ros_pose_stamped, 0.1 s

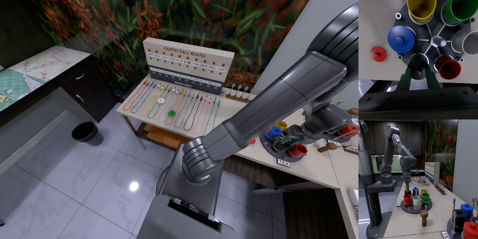R 351 -413 107, 0 0 -100, 14 -99 0, 31. Base. Camera -102 24 699, 53 21 -82, 37 -93 0
pose: {position: {x: 0.3514, y: -0.4132, z: 0.1075}, orientation: {x: 0.998, y: 0.068, z: 0.000, w: 0.001}}
gripper: {position: 0.0314}
base: {forward: 0.0000, left: 0.0000, turn_left: 0.000}

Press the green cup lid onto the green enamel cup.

pose: {position: {x: 0.3516, y: -0.4132, z: 0.1121}, orientation: {x: 0.998, y: 0.068, z: 0.000, w: 0.001}}
base: {forward: -0.0002, left: 0.0000, turn_left: 0.000}
